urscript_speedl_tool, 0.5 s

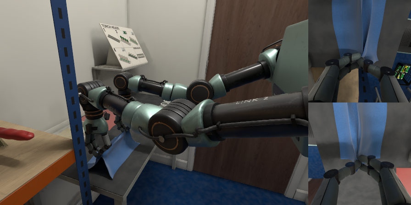R -125 393 699, 0 100 -1, -94 0 34, 0, tips 0 -6 142, 12 6 144, -12 6 144. L -191 391 517, 3 100 -1, 94 -4 -33, 0, tips 0 3 141, 12 -6 144, -12 -7 143. Base. Camera 1216, 1 34 94, 100 -3 0

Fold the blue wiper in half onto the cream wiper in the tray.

speedl(in_tool([-0.004, 0.001, -0.083, 0.00, 0.00, 0.00]), a=5) # right
rq_move(255) # right
set_thumb([0.000, 0.000, 0.000]) # right
set_index([0.000, 0.000, 0.000]) # right
set_middle([0.000, 0.000, 0.000]) # right
speedl(in_tool([0.003, 0.003, -0.082, -0.01, 0.01, 0.00]), a=5) # left
rq_move(255) # left
set_thumb([0.000, 0.000, 0.000]) # left
set_index([0.000, 0.000, 0.000]) # left
set_middle([0.000, 0.000, 0.000]) # left
set_base([0.000, 0.000, 0.000])
